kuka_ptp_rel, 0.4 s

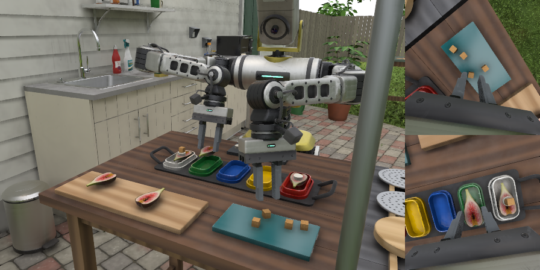R joints 104 38 -101 121 83 -82 88, 408 -113 70, 27 -2 -96, -7 -100 0, 40. L joints 94 9 -92 46 82 -88 73, 624 119 71, 16 12 -98, 59 -81 0, 26. Torso joints 354. Base. Camera 1248 250 407, -86 -39 -31, -41 91 0

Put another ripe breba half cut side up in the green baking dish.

R: PTP_REL {A1 -1.13, A2 -0.03, A3 -0.65, A4 0.09, A5 -1.50, A6 0.77, A7 -0.06}
R: GRIP(38.3)
L: PTP_REL {A1 -1.33, A2 0.13, A3 -0.17, A4 0.19, A5 -0.70, A6 1.00, A7 1.03}
